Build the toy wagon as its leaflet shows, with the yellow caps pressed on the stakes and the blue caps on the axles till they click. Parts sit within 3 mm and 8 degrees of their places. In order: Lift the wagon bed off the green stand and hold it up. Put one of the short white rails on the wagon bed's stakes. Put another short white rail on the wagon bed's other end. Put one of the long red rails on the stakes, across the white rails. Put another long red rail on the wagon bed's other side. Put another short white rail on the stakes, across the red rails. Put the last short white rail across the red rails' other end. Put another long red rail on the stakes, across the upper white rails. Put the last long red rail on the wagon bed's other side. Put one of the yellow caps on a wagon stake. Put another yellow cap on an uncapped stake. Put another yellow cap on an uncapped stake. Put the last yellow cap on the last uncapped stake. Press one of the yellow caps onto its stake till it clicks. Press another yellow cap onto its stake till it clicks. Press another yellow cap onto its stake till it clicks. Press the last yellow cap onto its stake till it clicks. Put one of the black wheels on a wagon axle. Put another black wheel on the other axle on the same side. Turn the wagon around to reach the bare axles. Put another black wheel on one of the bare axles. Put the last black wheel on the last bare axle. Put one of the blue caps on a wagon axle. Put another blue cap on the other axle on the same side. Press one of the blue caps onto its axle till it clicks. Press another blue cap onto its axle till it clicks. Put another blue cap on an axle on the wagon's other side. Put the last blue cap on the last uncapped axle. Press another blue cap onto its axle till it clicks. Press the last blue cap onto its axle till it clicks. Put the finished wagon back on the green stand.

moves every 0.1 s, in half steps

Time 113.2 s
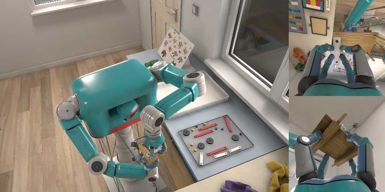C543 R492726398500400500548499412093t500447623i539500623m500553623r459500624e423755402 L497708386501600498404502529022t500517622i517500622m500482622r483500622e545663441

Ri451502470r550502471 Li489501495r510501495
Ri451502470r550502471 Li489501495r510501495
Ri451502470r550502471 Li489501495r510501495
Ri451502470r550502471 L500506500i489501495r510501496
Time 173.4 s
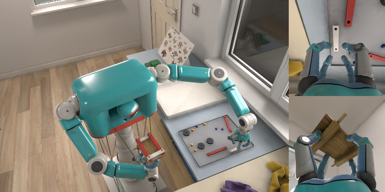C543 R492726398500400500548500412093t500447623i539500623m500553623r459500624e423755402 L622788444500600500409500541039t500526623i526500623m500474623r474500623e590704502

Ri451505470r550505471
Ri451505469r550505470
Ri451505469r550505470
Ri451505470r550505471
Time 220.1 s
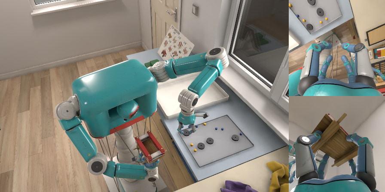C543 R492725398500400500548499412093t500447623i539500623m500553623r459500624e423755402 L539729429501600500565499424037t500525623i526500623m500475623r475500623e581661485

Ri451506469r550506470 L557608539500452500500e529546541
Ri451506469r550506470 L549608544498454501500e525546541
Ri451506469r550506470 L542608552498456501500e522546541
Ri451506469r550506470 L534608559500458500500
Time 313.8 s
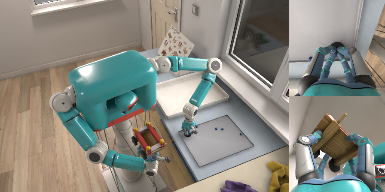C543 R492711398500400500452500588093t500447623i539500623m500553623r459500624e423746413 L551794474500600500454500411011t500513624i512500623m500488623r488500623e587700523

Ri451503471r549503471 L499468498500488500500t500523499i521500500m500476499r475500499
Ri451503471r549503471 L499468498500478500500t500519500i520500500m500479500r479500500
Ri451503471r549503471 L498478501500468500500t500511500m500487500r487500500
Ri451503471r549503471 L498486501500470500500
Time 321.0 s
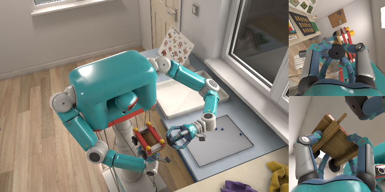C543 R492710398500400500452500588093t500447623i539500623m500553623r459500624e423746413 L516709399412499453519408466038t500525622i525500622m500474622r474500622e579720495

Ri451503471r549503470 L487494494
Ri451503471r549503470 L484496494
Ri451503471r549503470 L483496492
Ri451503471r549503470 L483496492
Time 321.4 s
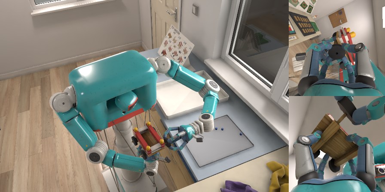C543 R492711398500400500452500588093t500447623i539500623m500553623r459500624e423746413 L513709398412500453518408466038t500525622i525500622m500474622r474500622e579719492

Ri451503471r549503470
Ri451503471r549503470 L496498501
Ri451503471r549503470
Ri451503471r549503470
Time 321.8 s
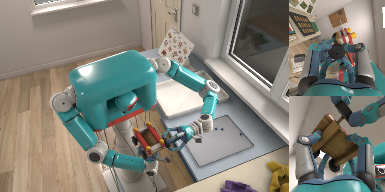C543 R492710398500400500452500588093t500447623i539500623m500553623r459500624e423746413 L512709397412500453518408466038t500525622i525500622m500474622r474500622e579719491

Ri451503471r549503470
Ri451503471r549503470
Ri451503471r549503470
Ri451503471r549503470
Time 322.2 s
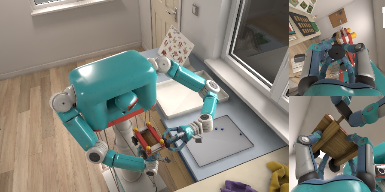C543 R492711398500400500452500588093t500447623i539500623m500553623r459500624e423746413 L512709397412500453518408466038t500525622i525500622m500474622r474500622e579719491

Ri451503471r549503470 L498496501
Ri451503471r549503470 L488496496
Ri451503471r549503470 L479496490
Ri451503471r549503470 L483498492
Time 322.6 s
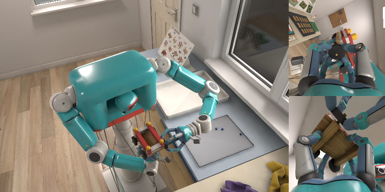C543 R492711398500400500452500588093t500447623i539500623m500553623r459500624e423746413 L509709396412500453518408466038t500525622i525500622m500474622r474500622e578719490

Ri451503471r549503470 L493498497
Ri451503471r549503470
Ri451503471r549503470
Ri451503471r549503470
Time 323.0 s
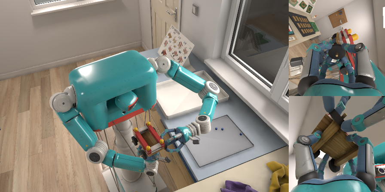C543 R492711398500400500452500588093t500447623i539500623m500553623r459500624e423746413 L509709395412500453518408466038t500525622i525500622m500474622r474500622e578719489

Ri451503471r549503470
Ri451503471r549503470
Ri451503471r549503470
Ri451503471r549503470
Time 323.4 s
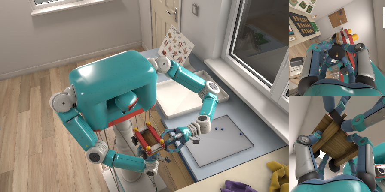C543 R492711398500400500452500588093t500447623i539500623m500553623r459500624e423746413 L509709395412500453518408466038t500525622i525500622m500474622r474500622e578719489

Ri451503471r549503470
Ri451503471r549503470
Ri451503471r549503470
Ri451503471r549503470 Lt500490496i485500494m500516494r515500494
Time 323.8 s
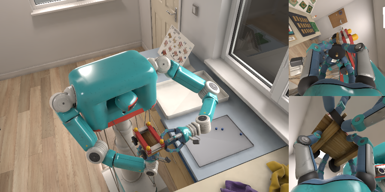C543 R492711398500400500452500588093t500447623i539500623m500553623r459500624e423746413 L509709395412500453518408466038t500525622i525500622m500474622r474500622e578719489

Ri451503471r549503470 L497496502t500496499i494500498m500507498r507500498
Ri451503471r549503470 L496496501t500501500i501500500m500499500r499500500
Ri451503471r549503470 L498498501t500502500i502500500m500498500r498500500
Ri451503471r549503470 Lt500503500i503500500m500497500r497500500
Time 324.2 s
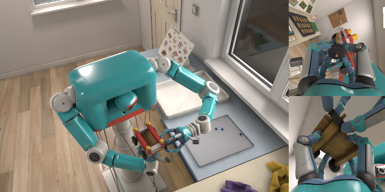C543 R492711398500400500452500588093t500447623i539500623m500553623r459500624e423746413 L509709395412500453518408466042t500527623i527500623m500472623r472500623e578719489

Ri451503471r549503470 L502498503t500504500i503500500m500496500r496500500
Ri451503471r549503470 L503496505t500506500i506500500m500494500r494500500
Ri451503471r549503470 L521496513t500505500i506500500
Ri451503471r549503470 L541498526t500504500
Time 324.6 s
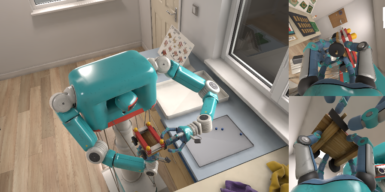C543 R492711398500400500452500588093t500447623i539500623m500553623r459500624e423746413 L512709397412500453518408466053t500533623i533500623m500466623r467500623e579719490

Ri451503471r549503470 L567512542506498494500
Ri451503471r549503470 L582530558514496486500
Ri451503471r549503470 L582550566524492472500
Ri451503471r549503470 L573570567532488462500
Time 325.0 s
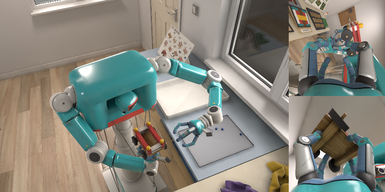C543 R492711398500400500452500588093t500447623i539500623m500553623r459500624e423746413 L529718409416520450506411455056t500534623i534500623m500465623r466500623e584712505

Ri451503471r549503470 L567578568536488460500
Ri451503471r549503470 L569578572536488460500
Ri451503471r549503470 L570574573532490462500
Ri451503471r549503470 L570570573532490465500
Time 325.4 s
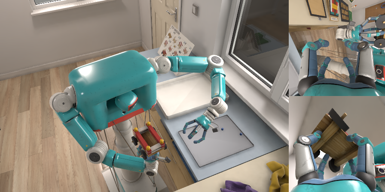C543 R492711398500400500452500588093t500447623i539500623m500553623r459500624e423746413 L544736424431555453487426433056t500534623i534500623m500465623r466500623e588696520

Ri451503471r549503470 L571568575530490466500
Ri451503471r549503470 L574566576530490466500
Ri451503471r549503470 L576562579528490467500
Ri451503471r549503470 L575560580528490470500
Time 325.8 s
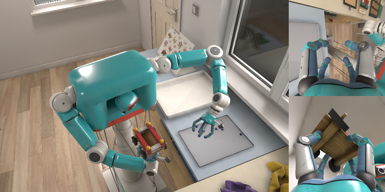C543 R492711398500400500452500588093t500447623i539500623m500553623r459500624e423746413 L561752441451579463477447418056t500534623i534500623m500465623r466500623e588685528

Ri451503471r549503470 L574558583528492470500
Ri451503471r549503470 L577556583528492470500
Ri451503470r549503470 L575552584528490470500
Ri451503470r549503470 L575550584527490468500
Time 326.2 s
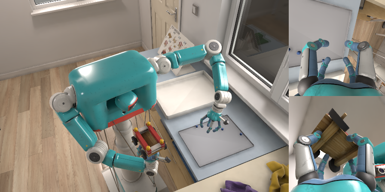C543 R492710398500400500452500588093t500447623i539500623m500553623r459500624e423746413 L578765459473594478474471408056t500534623i534500623m500465623r466500623e586679533

Ri451503471r549503470 L576548586525492469500
Ri451503471r549503470 L576548589526492471500
Ri451503471r549503470 L571552582524492472500
Ri451503470r549503470 L563560573523492473500
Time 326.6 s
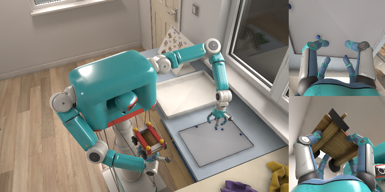C543 R492710398500400500452500588093t500447623i539500623m500553623r459500624e423746413 L595777478495600495476494403056t500534623i534500623m500465623r466500623e585678536

Ri451503470r549503470 L540562550515496483500e504532492
Ri451503471r549503471 L519558526e506534487
Ri451503471r549503470 L507534507501500497500
Ri451503470r549503470
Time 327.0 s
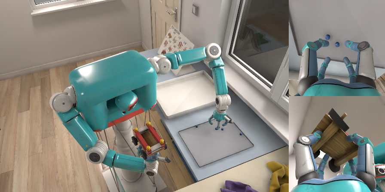C543 R492711398500400500452500588093t500447623i539500623m500553623r459500624e423746413 L600787483500600500477500403056t500534623i534500623m500465623r466500623e586684535

Ri451503470r549503470 L497498499
Ri451503470r549503470
Ri451503471r549503471
Ri451503471r549503471
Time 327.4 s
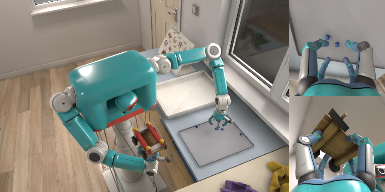C543 R492711398500400500452500588093t500447623i539500623m500553623r459500624e423746413 L599787483501600500477500403056t500534623i534500623m500465623r466500623e586684535

Ri451503470r549503470 L500496500
Ri451503470r549503470
Ri451503470r549503470
Ri451503471r549503471
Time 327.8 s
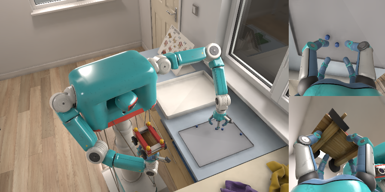C543 R492711398500400500452500588093t500447623i539500623m500553623r459500624e423746413 L599787483501600500477500403056t500534623i534500623m500465623r466500623e586684535

Ri451503471r549503471
Ri451503470r549503470
Ri451503470r549503470 L500498500
Ri451503470r549503470
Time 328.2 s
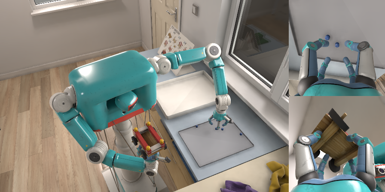C543 R492710398500400500452500588093t500447623i539500623m500553623r459500624e423746413 L600787483501600500477500403056t500534623i534500623m500465623r466500623e586684535

Ri451503470r549503470 Lt500497500i497500500m500503500r502500500
Ri451503470r549503470 L498502501t500489500i489500500m500511500r511500500
Ri451503470r549503470 L498510501t500489500m500511500
Ri451503470r549503470 L498514501t500489500i489500500m500512500r511500500
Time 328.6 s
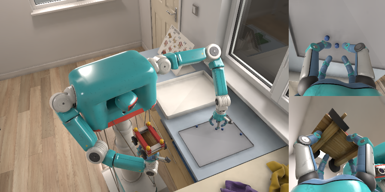C543 R492710398500400500452500588093t500447623i539500623m500553623r459500624e423746413 L599789483501600500477500403037t500525623i526500623m500474623r474500623e586685534

Ri451503470r549503470 L498514501t500499500i498500500m500502500r501500500
Ri451503470r549503470 L498512501t500495498i492500497m500508497r508500497
Ri451503470r549503470 L498514501t500497500i496500500m500504500r504500500
Ri451503470r549503470 L500516500r503500501
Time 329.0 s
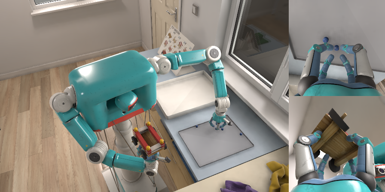C543 R492710398500400500452500588093t500447623i539500623m500553623r459500624e423746413 L599792482500600500477500403026t500520622i520500622m500480622r480500622e586688533

Ri451503470r549503470 L501518502r501500501
Ri451503470r549503470 L499518503t500498499i496500499m500504499r504500499
Ri451503470r549503470 L498518501t500492497i488500495m500512495r512500495
Ri451503470r549503470 L498512501t500499499i498500499m500502499r502500499
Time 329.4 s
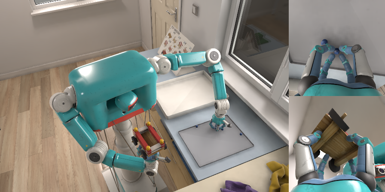C543 R492710398500400500452500588093t500447623i539500623m500553623r459500624e423746413 L599797483500600500477500403015t500515621i514500620m500487621r486500621e586691533

Ri451503470r549503470 Lt500495498i494500497m500507497r506500497
Ri451503470r549503470 Lt500504502i506500503m500494503r495500503
Ri451503470r549503470 L500496500
Ri451503470r549503470
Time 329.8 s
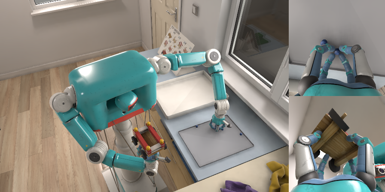C543 R492710398500400500452500588093t500447623i539500623m500553623r459500624e423746413 L599797483500600500477500403021t500518622i517500622m500483623r483500622e586692532

Ri451503470r549503470 Lt500500501i501500501m500499501r499500501
Ri451503470r549503470 Lt500496500i496500500m500504500r504500500
Ri451503470r549503470 Lm500505500
Ri451503470r549503470 Lt500495500i495500500m500505500r505500500
